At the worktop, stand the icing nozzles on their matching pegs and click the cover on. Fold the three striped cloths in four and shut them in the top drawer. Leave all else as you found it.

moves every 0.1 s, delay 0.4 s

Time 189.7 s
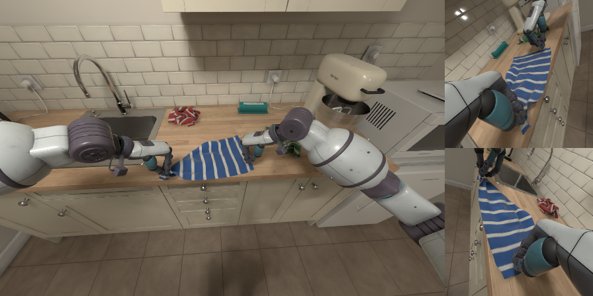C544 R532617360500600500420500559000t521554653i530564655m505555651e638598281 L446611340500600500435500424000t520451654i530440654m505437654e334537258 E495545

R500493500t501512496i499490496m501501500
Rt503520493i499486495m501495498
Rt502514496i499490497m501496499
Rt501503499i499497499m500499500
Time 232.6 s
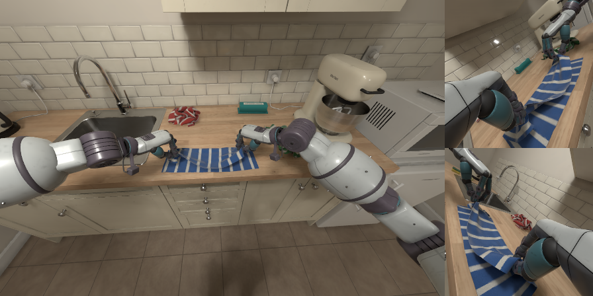C544 R524613371476594525434466567000t522549653i530567655m506564653e637608271 L450612361520594528445534424000t520450653i530440654m505437654e335547257 E495545

R500507500498500499500 L500509497498500501500
R499507500497500498500 L501510498497500502500
R499508500497500497500 L501510498497500502500
R499508501498500497500 L501509499497500502500
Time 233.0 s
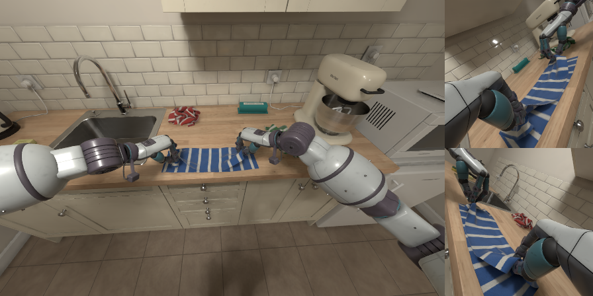C544 R524615370476594525435466568000t522549653i530567655m506564653e637609269 L450615358520594528444534424000t520450653i530440654m505437654e334549256 E495545

R500508501498500498500 L500509499497500502500
R499506500498500498500 L500507500497500502500
R500504500 L500505500
R500502500499500499500
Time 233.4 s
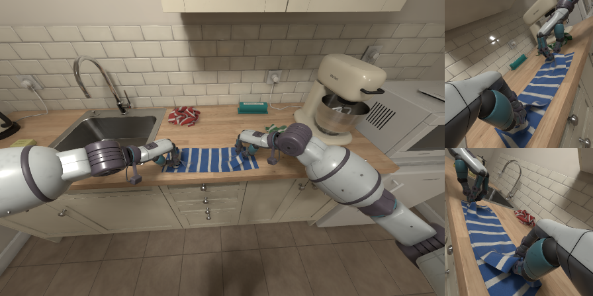C544 R524619370480596521434471569000t522549653i530567655m506564653e635609271 L450619356518595524444530423000t520450653i530440654m505437654e335550258 E495545

L500501500
hold
hold
R500500500
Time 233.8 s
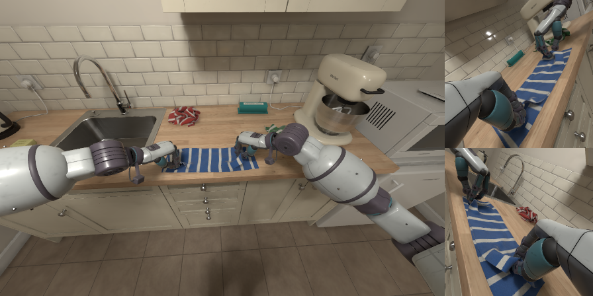C544 R524621370482596519433474570000t522549653i530567655m506564653e635609272 L450622356516597521443526422000t520450653i530440654m505437654e336550259 E495545

hold
Li498522489
Rt500503499i500499499m499506501 Lt504478490i499510495m501501497
Rt500483501i500518501m499522502 Lt501510500i501482503m500480501
Rt500468501i500529500m500527501 Lt501529501i500467502m500464502
Rt500467500i500526500m500529500 Lt502534502i501464501m500469502
Ri500520499m500519499 Lt500529500i499475499m500481500
Rt500491500m500511500 Lt500514499i499487498m500492499
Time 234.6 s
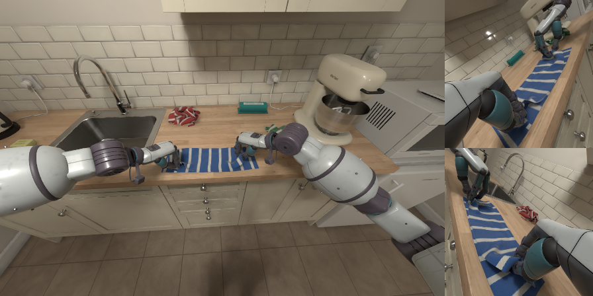C544 R524621370482597518433474570000t522549653i530568655m506567654e635609272 L450622356516596521443526422000t521449653i530438654m506436654e336550259 E495545

Rt500497500i500505500
hold
hold
hold
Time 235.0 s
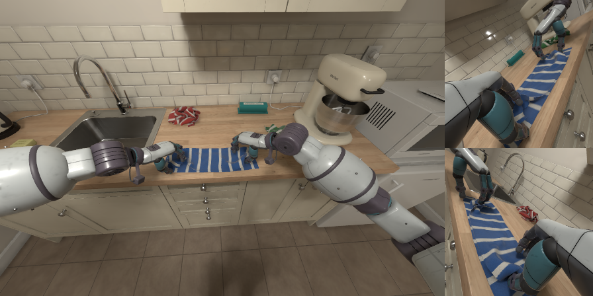C544 R524621370482597518433474570062t522516653i530598655m506599654e635609272 L450622356516596521443526422059t521482654i530403656m506402655e336550259 E495545

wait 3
R501498499 L500498499
R502496497 L499496497
R504492495 L498492496
R506489494 L496488495
R508485495500499500500 L495484496499500501500
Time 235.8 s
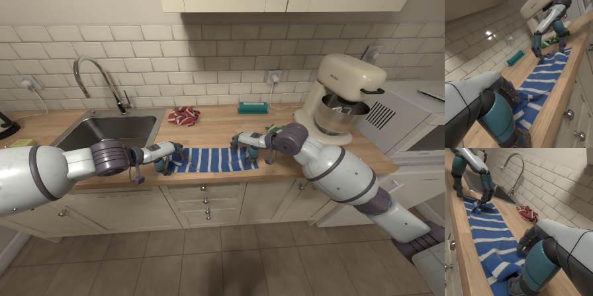C544 R524621370482597518433474570066t522515653i530601655m506601655e635609272 L450622356516596521443526422066t521485653i530399655m506399655e336550259 E495545

R509482496499498499500 L494483497498501501500e497485496
R512479497498497498500 L493479500498503502500
R514476498497496497500 L491475501497504503500
R515474499497496497500 L491472501496504503500
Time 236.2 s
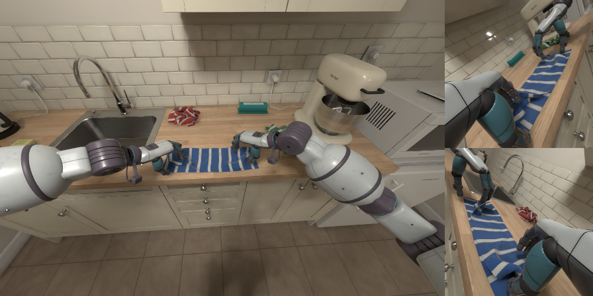C544 R526618368482597519433474570066t522515653i530601655m506601655e638606271 L449618354516597521443526422066t521485653i530399655m506399655e334548256 E495545

R516474499497496497500 L490473501496504502500
R513479499497497498500 L492477501497503502500
R510484500498497498500 L494483501498502502500
R505492500 L497491501
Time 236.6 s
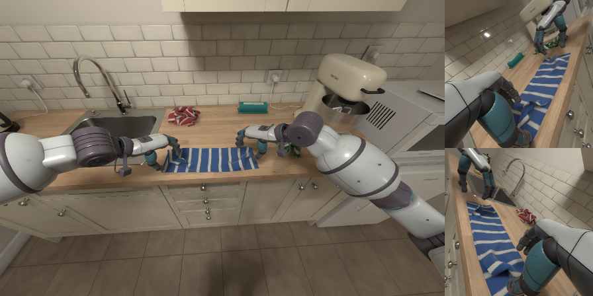C544 R531608366484598515429478567066t522515653i530601655m506601655e642598274 L446609354513598517439522424066t521485653i530399654m506399655e333540255 E495545

R502497501
hold
L500499500
hold
